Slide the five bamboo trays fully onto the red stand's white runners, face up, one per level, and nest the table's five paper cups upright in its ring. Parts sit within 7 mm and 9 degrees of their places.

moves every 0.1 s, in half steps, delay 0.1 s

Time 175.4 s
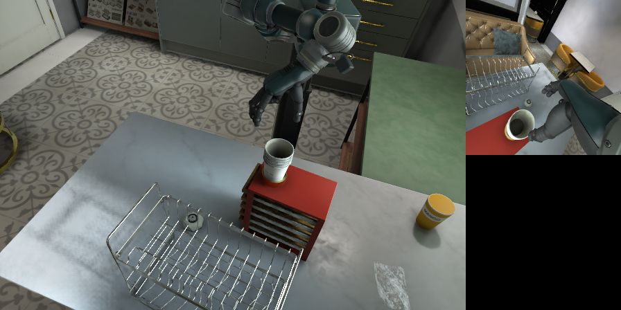C547 R531622396499599486401497484086t515496624i524597625m507597625r490540566l478539560e511586477

hold
hold
hold
hold
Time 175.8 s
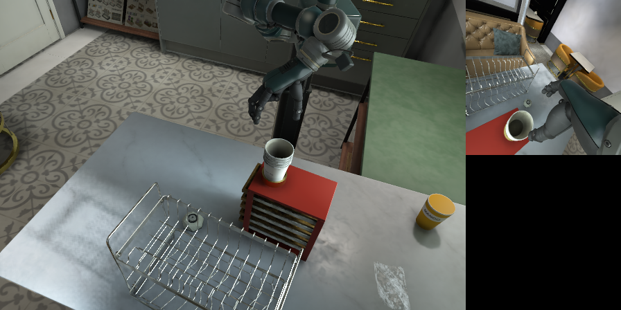C547 R531621396499599486401497484086t515496624i524597625m507597625r490540566l478539560e511585477

hold
R502498504
hold
hold
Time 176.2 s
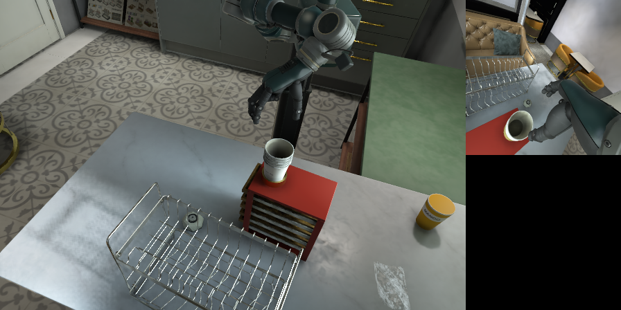C547 R531621396499599486401497484086t515496624i524597625m507597625r490540566l478539560e511585477

hold
hold
hold
hold
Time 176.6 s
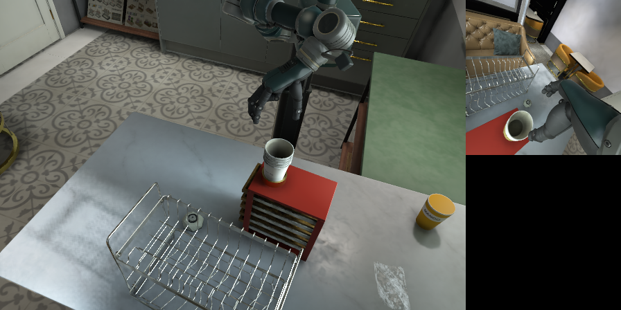C547 R531621397499599486401497484086t515496624i524597625m507597625r490540566l478539560e511585477

done
